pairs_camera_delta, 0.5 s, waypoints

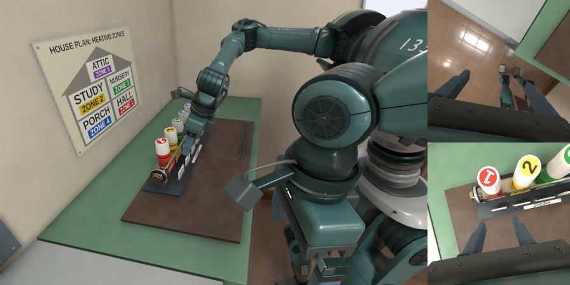R -73 9 665, -33 75 57, 21 -53 82, 52. L 106 144 301, 0 84 54, -7 -54 84, 110. Base. Camera 520, 0 -84 -54

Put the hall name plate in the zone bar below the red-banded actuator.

R: position x=+19 y=-24 z=-20 rotation rx=+0.1 ry=+0.2 rz=-0.2 | L: position x=+0 y=+0 z=+0 | base forward=+0 left=+0 turn_left=+0.0
